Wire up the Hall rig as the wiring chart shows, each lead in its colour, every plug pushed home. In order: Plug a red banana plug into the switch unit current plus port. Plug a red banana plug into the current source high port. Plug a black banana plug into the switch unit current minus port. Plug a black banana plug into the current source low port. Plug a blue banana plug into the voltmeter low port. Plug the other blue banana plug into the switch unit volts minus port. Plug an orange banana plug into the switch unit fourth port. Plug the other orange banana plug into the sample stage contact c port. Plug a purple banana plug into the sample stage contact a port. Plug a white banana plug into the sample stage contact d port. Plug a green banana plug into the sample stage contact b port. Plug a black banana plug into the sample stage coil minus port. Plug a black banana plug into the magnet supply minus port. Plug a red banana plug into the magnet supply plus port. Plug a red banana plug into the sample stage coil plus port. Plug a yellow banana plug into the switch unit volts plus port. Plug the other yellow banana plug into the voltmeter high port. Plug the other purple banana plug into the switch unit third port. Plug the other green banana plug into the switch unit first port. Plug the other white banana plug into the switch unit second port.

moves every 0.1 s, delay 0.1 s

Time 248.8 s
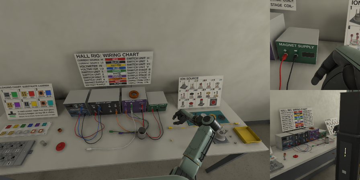C542 R577684367449586504510501599009t519536649i521577650m508552589r487549579e550653272 E586542

R516523494500490499500
R508523497500495499500
R503515498
hold
hold
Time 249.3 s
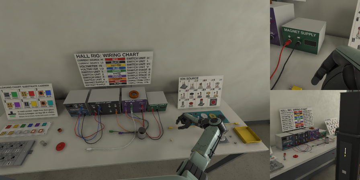C542 R584694364450586496493501600010t519536649i521577650m508552589r487549579e558647276 E586542

hold
R491505503
R483510506500499500500
R478515507
R479518507
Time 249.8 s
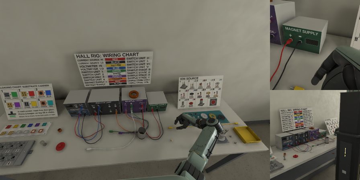C542 R581697365450586495493501600010t519536649i521577650m508552589r487549579e556648276 E586542

R485518503
R491516501500500500500
R496512500
R499508500
R500504500
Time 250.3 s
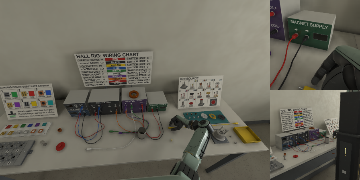C542 R574705367450586495493501600009t519536649i521577650m508552589r487549579e552650276 E586542

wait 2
Rt499503500i500499500
Rt499504500i500497500
Rt499505500
Rt499505500i500497501
Rt498506500i500497501
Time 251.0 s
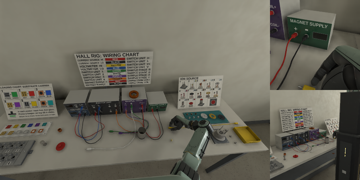C542 R574706367450587495493502600006t521538649i521574650m508552589r487549579e552650277 E586542

Rt498506499i500495500
Rt498506500i500494500
Rt498502499i500497499
Rt499508497i501492497m500500499r500500499
Rt500514495i503486495m500500496r500500496
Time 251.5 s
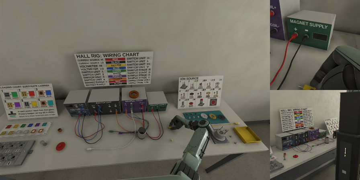C542 R574705368450587495493501600000t521542650i521571651m508552589r487549579e552650277 E586542

Rt500519493i503482493
Rm500500496r500500496
R499500500t500518494m500500496r500500497
R500494500m500500496r500500497
R500483500500502500500i503483494m500500496r500501497
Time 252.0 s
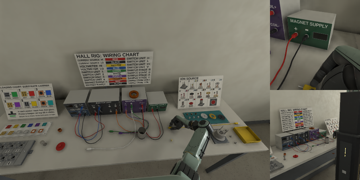C542 R574706367450587495493502600000t521543648i522569650m508553583r487549574e552650276 E586542

R498471499500504500500t501513496i502489496m500500496r500501497
R493463498500506500500t501511497i502490497m500500496r500501497
R488459498500508500500t501513496i502488496r500501497
R484459498500510501500t501515495i502486495m500501498
R480459498500511501500t502517494i503484494r499501498
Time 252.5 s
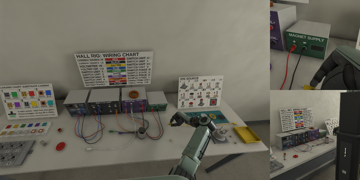C542 R571690367451587500502501600000t520543649i522570650m508553577r487550569e548654272 E586542

R478460497500512501500t502518494i503483494m500501499
R473461497500515501500
R468464496499517501500
R465469496499517500500
R465474496500517500500
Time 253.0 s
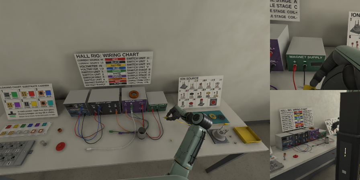C542 R558668366452587513529501596000t520544648i522570650m508554576r486551567e537661266 E586542

R465481496500517501500
R466487496500516501500
R470492497500514500500
R477496498500511500500
R487499499
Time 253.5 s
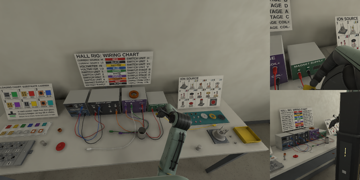C542 R540658364459587528558501582000t520544648i522570650m508554576r486551567e524665260 E586542

R496500500500501501500t503517494
Rt503515495i502485494
Rt503509498i501490497r500501500
Rt502507498i500492498
hold
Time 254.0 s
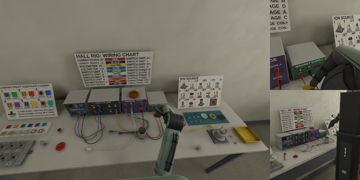C542 R537658364460586530561501579000t521543649i522570650m508554576r486552567e522666259 E586542

hold
hold
B498500500
B491500500
B480500500
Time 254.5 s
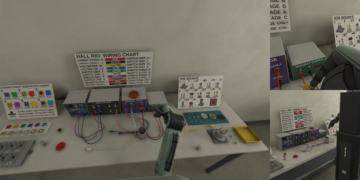C542 R537658364459586530561502579000t522543649i521570651m508554576r486552567e521666259 E586542

B469500500
B460500500
B453500500
B447500500
B444500500
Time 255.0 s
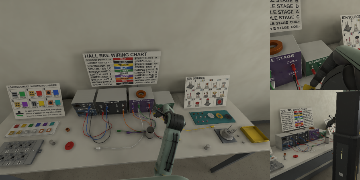C542 R537658364459586530561502579000t522543649i521570651m508554576r486552567e519666259 E586542

B442500500
B443500500
B447500500
B453500500
B460500500
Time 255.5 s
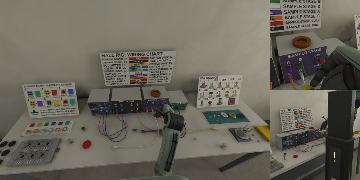C542 R537658364460587530561501579000t522543649i521570651m508554576r486552567e520666259 E586542

B469500500
B480500500
B491500500
hold
hold
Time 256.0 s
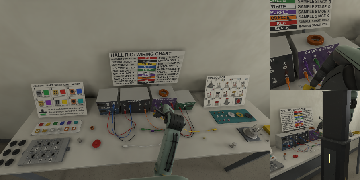C542 R537658364460587530561501579000t522543649i521570651m508554576r486552567e523666259 E586542

hold
hold
R489499501500504500500
R481500504500509500500
R471501506500513500500t500509498i501490497
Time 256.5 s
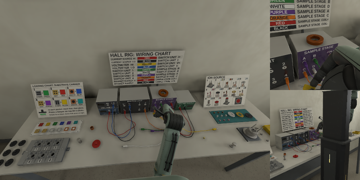C542 R534658365461586532565502576000t522543649i521570651m508554576r486552567e520666258 E586542

R464501508500516500500t501510497i502489496
R460502508500518499500t501512496i502487495
R459502509500519499500t501514496i502485495
R458503509500519500500t502516495i503484495
R458504509500518500500t502518494i503482494
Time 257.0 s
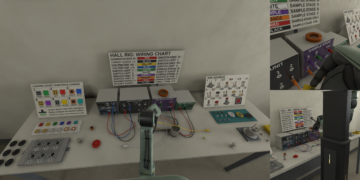C542 R517659369472587542584501554000t521543649i521570650m509554576r486552567e511666260 E586542

R457505510500518500500i503482493
R456507511500518500500
R454511512500517500500
R454516513500517500500
R458524516499514501500
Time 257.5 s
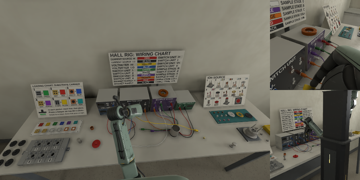C542 R493663375488586549597500522000t521543649i521570650m509554576r486552567e497662269 E586542

R465530519499510501500
R477529523500506500500
R488523525500503500500
R495514521
R499506515
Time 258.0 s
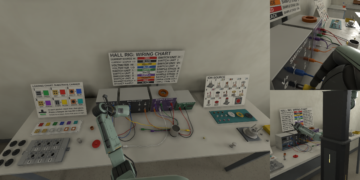C542 R477677386498587550600500504000t521543649i521569650m509554576r486552567e486654280 E586542

R500501508
Rt502515495i503485495
Rt501509497i501491497
Rt501507498i501492498
Rt501508498
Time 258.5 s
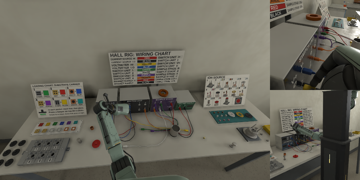C542 R477678391497587550600501504000t521543649i521570650m509554576r486552567e485652283 E586542

Ri501492497
hold
hold
hold
hold
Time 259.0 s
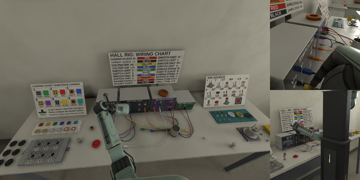C542 R477678391497587550600501504000t521543649i521570650m509554576r486552567e485652283 E586542

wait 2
R500500501
R500500503
R500500505
R499500505
R499499505
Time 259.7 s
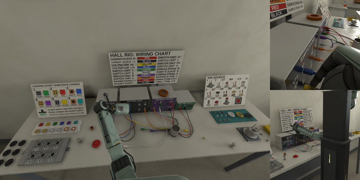C542 R477679392497587550600501504000t521543649i521570650m509554576r486552567e485652283 E586542

R500499504
R500500502
R500500501
hold
hold
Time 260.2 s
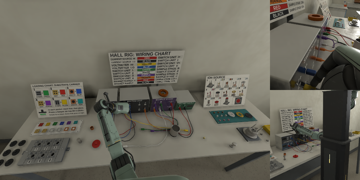C542 R477678394497587550600501504000t521543649i521570650m509554576r486552567e485651285 E586542

R500501502502499501500t502510497i502490497r500499501
R501501505503497501500t502516495i503484495m500500501
R500501506t503523491i504477491
R499501507t504527489i505473488
R498501507t505530487i506470486
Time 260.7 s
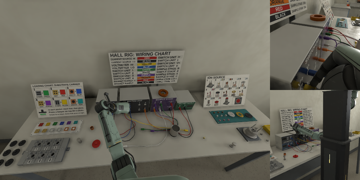C542 R477679395495585552600501507000t521544649i521570650m509554577r486551568e485651284 E586542

R498501507t505532485i507466483m500500499
R497501507t506536483i508463481r500501499
R497501507t506535483
R497501507
R498501507
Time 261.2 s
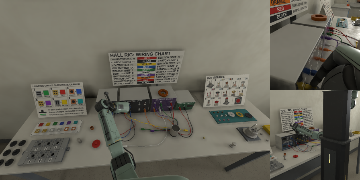C542 R476679397496585552600501507000t520545648i521570650m509554576r486552567e485650286 E586542

R498501507
hold
hold
R499501504t503518493i503480492
R500501501500500500500t501500500i500499500
R500501500t500499500i500501500
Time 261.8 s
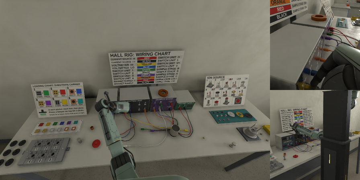C542 R476679397496585552600501506000t520545648i521570650m509554576r486552567e485650287 E586542

R500499499
R501489494500499500500i500500499
R505478487499498500500t500500499i500501500
R513474481497494500500t500495500i499505500m500500501r500499501
R522476479495489499500t499492500i499506500m500499506r500498506
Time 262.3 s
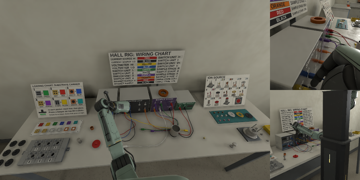C542 R477674394495586551600501508000t520543648i521572650m509554576r486552567e486651284 E586542

R528481482494485498500i499504500m500499505
R531486487493483498500i500501500m499499508r501499506
R531490491493483498500m499500505r501499506
R529492493493483497500t500499501m500501505r500499506
R528493494493483497500m500500503r500499504
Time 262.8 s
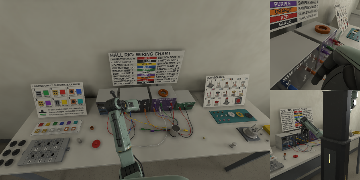C542 R491664385485591538594501535010t519536648i521578650m508552585r487550576e496657278 E586542

R527494494494483496500m500500503
R527495494494483496500m500500502
R526496495494483496500m500500502
R525496495495482495500
R524497495495482495500
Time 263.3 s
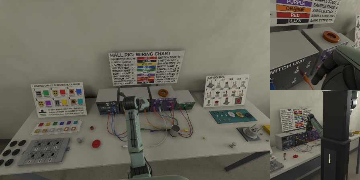C542 R508661381482596519575501566011t519535649i521577650m508552589r487549579e507659278 E586542

R524497495495483494500
R524497495496483494500
R523498495496483494500
R522499495496483494500
R522499495497483493500
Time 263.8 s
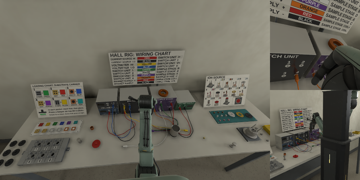C542 R520660377488599507552500585011t519535649i521577650m508552589r487549579e513658279 E586542

R523499494497483493500
R522499494498483493500
R522500494498483493500
R522501494498483493500
R522501494499483493500
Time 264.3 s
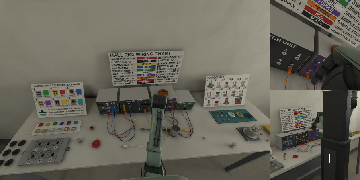C542 R532660374500600500521500598011t519535649i521577650m508552589r487549579e519658279 E586542

R521501494500483493500
R521501494500483493500
R522502493500483493500
R523503493501483492500
R523503493502483493500
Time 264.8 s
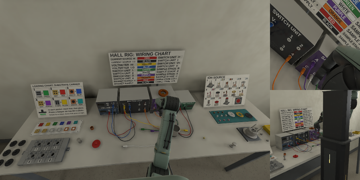C542 R545661371514599501488500599011t519535649i521577650m508552589r487549579e526658277 E586542

R522503493502483493500
R522504493502483493500
R523505492502483493500
R523506492503483494500
R523507492504483494500
